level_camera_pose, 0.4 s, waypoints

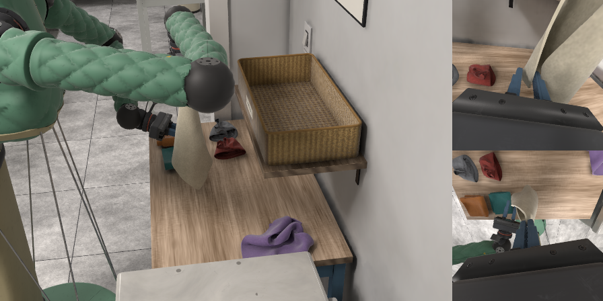R -148 720 1582, 3 100 1, 34 0 -94, 3. L -160 929 1650, 95 26 -17, -18 0 -98, 22. Base. Camera 1871, -2 52 86, 100 3 0
R463680646503600501534500406003 L460732662595526483482500402022 B500500500

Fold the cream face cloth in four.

R463680646503600501534500406000 L460733662595526483482500402022
